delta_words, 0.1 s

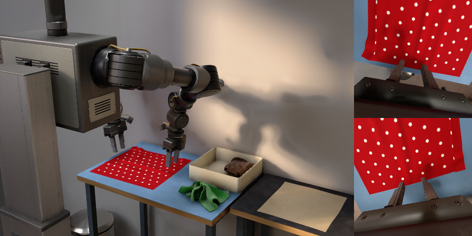R -29 786 1732, -13 99 8, 56 0 83, 44. L -279 786 1895, 13 99 -8, -54 0 -84, 44. Base. Camera 1640, 0 32 95, 100 1 0

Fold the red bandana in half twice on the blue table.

R left 1 down 1 ccw 1 tipright 1 L left 1 down 2 near 2 tipaway 1 cw 1 B500500500
